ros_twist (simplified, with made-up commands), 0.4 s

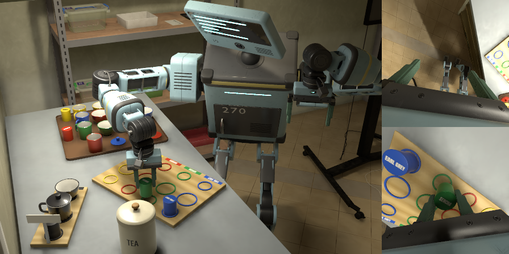R 519 -308 840, -1 0 -100, 33 -94 0, 43. L 392 203 1058, 0 0 -100, 0 -100 0, 110. Base. Camera 1619 41 1654, -87 -16 -46, -17 98 0

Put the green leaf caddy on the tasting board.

right_twist: {linear: {x: 0.019, y: 0.022, z: -0.004}, angular: {x: 0.00, y: 0.00, z: -0.02}}
right_gripper: {position: 0.033}
left_twist: {linear: {x: 0.000, y: 0.000, z: 0.000}, angular: {x: 0.00, y: 0.00, z: 0.00}}
left_gripper: {position: 0.110}
cmd_vel: {linear: {x: 0.000, y: 0.000}, angular: {z: 0.000}}
